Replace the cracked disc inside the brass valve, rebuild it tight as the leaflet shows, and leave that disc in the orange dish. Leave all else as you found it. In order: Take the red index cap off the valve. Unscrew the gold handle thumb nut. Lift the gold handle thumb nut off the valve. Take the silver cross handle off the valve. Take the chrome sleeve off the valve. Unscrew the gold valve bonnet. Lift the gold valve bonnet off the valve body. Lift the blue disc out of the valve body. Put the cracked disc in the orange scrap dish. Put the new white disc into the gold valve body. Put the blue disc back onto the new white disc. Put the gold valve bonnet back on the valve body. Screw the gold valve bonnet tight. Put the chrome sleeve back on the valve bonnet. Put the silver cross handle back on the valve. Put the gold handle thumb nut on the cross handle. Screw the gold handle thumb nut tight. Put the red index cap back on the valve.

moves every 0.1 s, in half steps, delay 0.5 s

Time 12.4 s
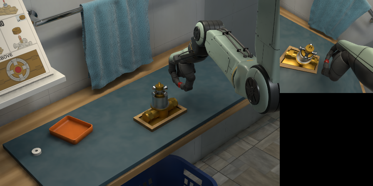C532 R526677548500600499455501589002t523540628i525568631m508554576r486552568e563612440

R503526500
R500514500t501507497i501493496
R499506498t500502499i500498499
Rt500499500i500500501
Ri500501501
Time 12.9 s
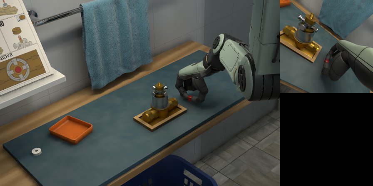C532 R533693553500600500435500576002t523540628i525568631m508554576r486552568e561612451

Ri500502501
Rt500500499
Rt500497500i499505501
Rt500493501i498512500m500499505r500498504
Rt500492502i498514501m500499507r500499506
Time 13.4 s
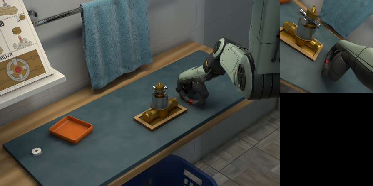C532 R534696553500600500435500576004t523538629i525569630m508554576r486552568e561612452

Rt499493500i497512500m500500507r500499506
R500502500t499494500i498509501m500500507r501499506
R500488500t499492500i498509501m500499506r501498505
R500468500t499496500i498506501m500499505r500499505
R498448497499506498500t500502500i500498500r500499502
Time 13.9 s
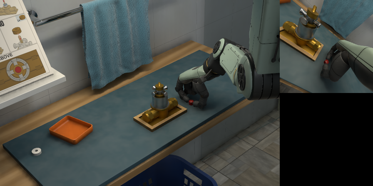C532 R533696553500600500435500576012t523534628i524576630m508553579r486550570e561612452

R492432493499514498500t501509499i502491498m500500498r500500498
R487434490500524500500t500501500i500499500m500500501r500500501
R482444486498534501500t500501501i500499501m500500501r500500501
R479452486498540501500t500501500i500497500m500501500r500500501
R479460486500540500500t500498500i500499500m500501500
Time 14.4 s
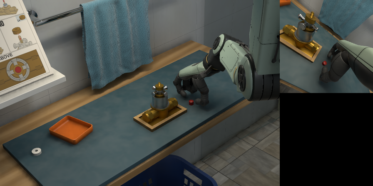C532 R533691553500600500436500577027t522525628i522589630m508552589r487549579e561612451

R480468488500540500500t500499500
R480470488500540500500t500500501i500501500m500500501
R479472486500540500500t500501500
R478474485500540500500
R478476485500542500500
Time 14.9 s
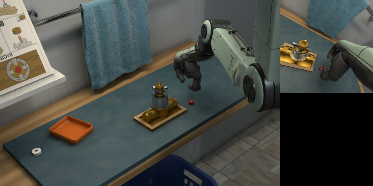C532 R529675550500600500461500592018t522530629i523582630m508553589r487548579e562612441

R476476486500544500500
R475476484500548500500
R469478481498554501500
R465478479498558501500
R465482479497562500500
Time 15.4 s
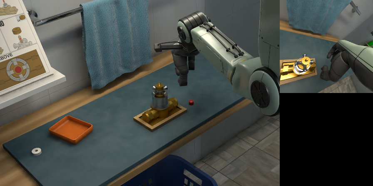C532 R523667546500600500499500600019t522530629i523583630m508553590r487548579e565612438

R465488479497562500500
R465496479497560500500
R469504481496554498500
R477518487494540499500
R485530491496524501500t500501500i500499500
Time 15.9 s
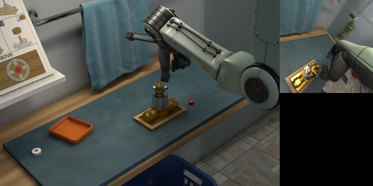C532 R516660541499600501548499588019t522530629i523583630m508553590r487548579e562612445

R493538495497512500500t500505500i500496500
R499540498i500496500
R500528500i500496500
R500516500t500502500i500495500
hold
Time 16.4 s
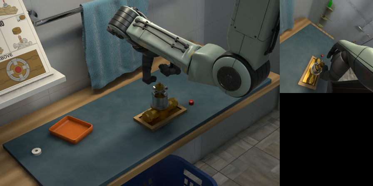C532 R508661536500600501582499557019t522530629i523583630m508553590r487548579e549611458

Rt500496500i500495500
Rt500500499i500498499m500500499
Rt501506498i501495498m500499497r500500497
Rt501511497i501492496m500500496r500500496
Rt501508497m500500496
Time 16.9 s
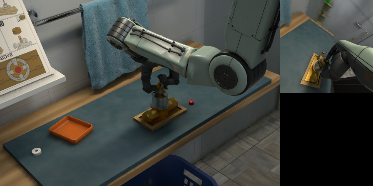C532 R507669536500600500585500552011t522535629i523577630m508553590r487548579e548611459

Rt501509497i502491496m500500496r500500497
Ri502490496m500500496r500500497
Rm500500496r500500497
R498500501500498500500t501512495i502488494m500500496r500501497
R498500501500492500500t502521490i504480489m500500496r500501497
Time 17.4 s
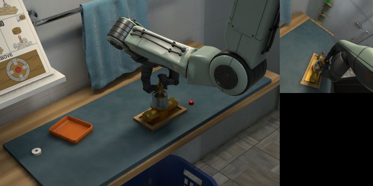C532 R508669536500600500585500552009t522535628i524575630m508552587r487548577e548611459

R501500502500484500500t504528485i506473483m500501497
R501500502500472500500m500501498r500501498
R501500502500458500500t505529485i506473483m500501498r500501498
R501502502501446502500t505529484r500501498
R501502502501440502500i506473482r500502499
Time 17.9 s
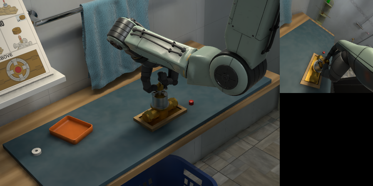C532 R508669536500600500585500553008t522536628i524575630m508553579r487549571e548611459

R501502502500436500500
R501502502500438500500
R501502502500462500500
R500502500501486502500
hold
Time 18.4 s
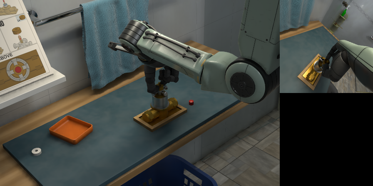C532 R508669536500600500559500581008t520537628i524574631m508554576r487551568e555612452

hold
R500502500500484500500
R501502502500464500500t506525486i505476485r500500499
R501502502500454500500t505521489i504479488m500500499
R501502502500450500500t504518492i503483491
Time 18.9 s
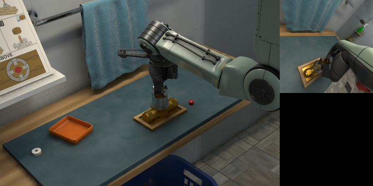C532 R508669536500600500526500597008t520537628i524574631m508554576r487552568e564612444

R500502503500450500500t504515493i503485492
R498502501500452500500t504514494i503486493
R498502501500452500500t503513494i502487494
R498502501500452500500t503512495i502488494m500500501
R498502501500452500500
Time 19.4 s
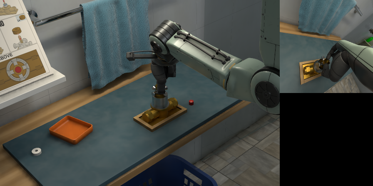C532 R508669537500600500498500600008t521537629i524574631m508554575r487552567e567612441

R498502501498452501500
R498502501498452501500i502489495
R498502501500450500500t503511496
R498502501500448500500
R497502500500444500500
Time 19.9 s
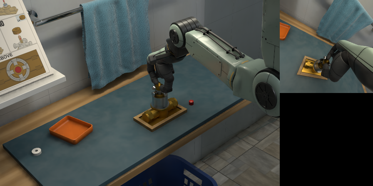C532 R508669537501600500453500588009t522536628i524574631m508554575r487552567e567611437

R497502500500440500500
R497502500499436498500
R497502500499432498500
R497502500497430500500
R497502500497428500500
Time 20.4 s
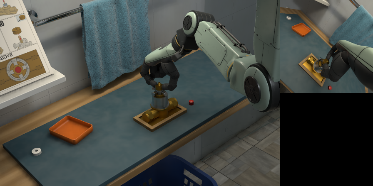C532 R507669537500600500417500556009t522536629i524574631m508554576r487552567e563612442

R497502500499428498500
R498502497499430498500
R498502497499428498500
R498502497499428498500
R499502498499438498500t501507497i501493497
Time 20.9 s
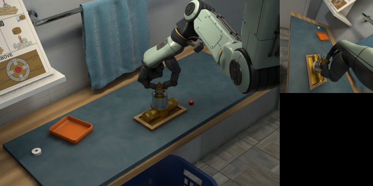C532 R506669538500600500400500495009t523536629i524574631m508554576r487552567e558611459

R499502498500462500500t500501500i500499500
R499502498500486500500t500499500i500501500
R500500500499502498500
R500502500499516498500t500499500
R500502500500530500500t500499500i500501500
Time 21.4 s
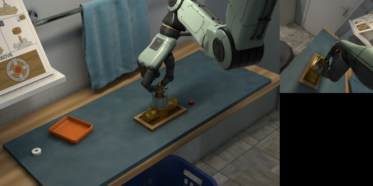C532 R506669537500600500422500437009t523536629i524574631m508554576r487552567e552607478

R501500502500546500500t500495500i500504500
R503500500500562500500t500492501i499508500m500499505r500498505
R503500500503570500500t500495500i499506500m500498509r500498506
R503500500503572500500t499500500m500498509r500499506
R503500500501574502500m500500507r500499507
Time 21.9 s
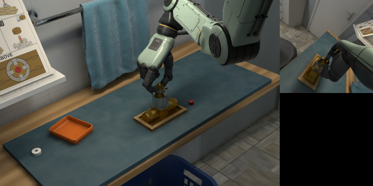C532 R506669537500600500428500430012t523534629i524576631m508554576r487552567e550606481

R501500502501574502500m500501505r500499506
R503500500502574499500r500499504
R503500500502572499500r500499502
R503498500503570500500
R502498499503564500500
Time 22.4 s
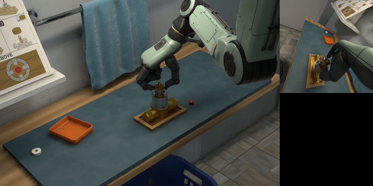C532 R506669537500600499401500485020t522528629i523583631m508552585r487550574e556610466

R502500499503558500500
R502500499503554500500
R502498499503550500500
R500498500503548500500
R502500499502548499500
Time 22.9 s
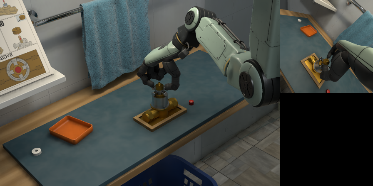C532 R507669537500600499414501551020t522529629i523583631m508553589r487548579e561612447

R502500499502546499500
R500500500502546499500
R499500498500548500500
R500500497500550500500
R500500497500550500500
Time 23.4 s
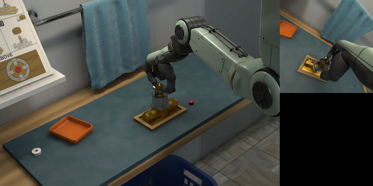C532 R508669537500600499445500584020t522529629i523583631m508553589r487548579e566612437

R499500498500554500500
R499500498499558498500
R499500498499564498500
R499500498499570498500
R499500498499572498500t500502500i500497500
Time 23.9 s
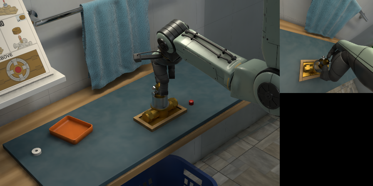C532 R508669537500600500494500600020t522529629i523583631m508553589r487548579e568611438

R499500498499572498500t500505500i500494500
R498500497497568500500
R499500498497550500500i501494500
R499500498497530500500i501494500
Ri501494500
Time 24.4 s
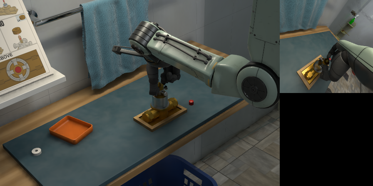C532 R508669536499600501552500585019t522529629i523583631m508553589r487548579e561612448

Rt500499499i500498499
Rt501503498i501495497m500500498r500500498
Rt501508496i501492495m500500496r500500496
R499500498500494500500t501509496i502490494
R500500500500478500500t501509497i502488495m500500496r500500496
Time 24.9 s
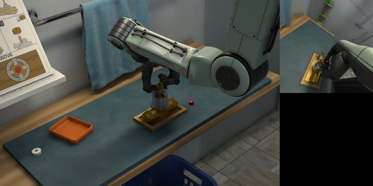C532 R508669536499600501585500553011t522534629i524575632m508553589r487548579e549611458

R501500502500458500500t501509497m500500496r500500497
R500500503500440500500m500500496r500500497
R500500503500428500500m500500496r500501497
R500502503500426500500
R498502501501428502500t500509496i502488494m500500497r500501497
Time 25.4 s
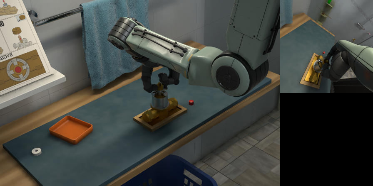C532 R508669536500600500584500554008t522536628i524574631m508553586r487548576e549611458

R498502501501434502500m500500497r500501497
R498502501501438502500
R498502501501444502500m500501498r500502498
R498502501501448502500
R497500500501450502500
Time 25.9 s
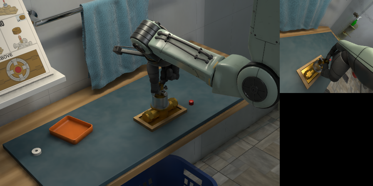C532 R508669536500600499542501591008t523536628i524574631m508553580r487549571e561612448

R497500500500452500500
R499502498500452500500
R499502498500452500500
R499502498500454500500
R499502498500452500500
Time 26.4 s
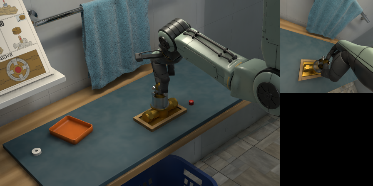C532 R508669537500600499485501599008t522536628i524574631m508554576r487552567e567612438

R499502498500450500500
R499502498498448501500
R499502498497444500500
R499502498499440498500
R499502498500436500500
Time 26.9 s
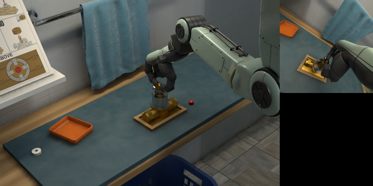C532 R508669537500600500442500582008t522536628i524574631m508554576r487552567e565612438

R498502497500430500500
R498502497499424498500
R498502497499424498500
R498502497499424498500
R499502496499424498500
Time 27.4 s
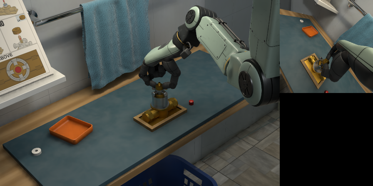C532 R507669538500600500409500542008t522536628i524574631m508554576r487552567e561612447

R500502497499426498500
R500502497499426498500t501508497i502489494
R500502497499444498500t500503499i501495498
R500502497499470498500t500499500i500500501
R502500499500492500500i500501500
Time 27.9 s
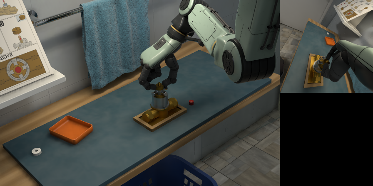C532 R506669537500600501406500465008t522536628i524574631m508554576r487552567e556610468

R500500500500508500500t500499500
R500502500502524499500t500499500i500501499
R501500502502536499500t501498500i500502500
R501500502501552502500t500494500i499507499m500499502r500499502
R501500502501566502500t501491501i499508499m500499507r500498506
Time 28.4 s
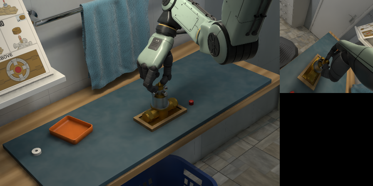C532 R506669537500600500435500424010t522535628i523575632m508554576r487552567e549605482

R501500502500572500500t500496500i499505499m500498509r500497508
R502500503500574500500t500501500m500499508r500498508
R501500502503574500500m500500506r500499506
R503500500503574500500m500501504
R503500500503572500500r500500502
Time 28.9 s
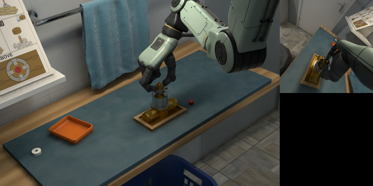C532 R506669537500600500413500451017t522530628i523580631m508553577r487551568e553608476

R503500500503572500500
R502498499503568500500
R502498499503560500500m500500501
R500500500503556500500
R500500500503552500500
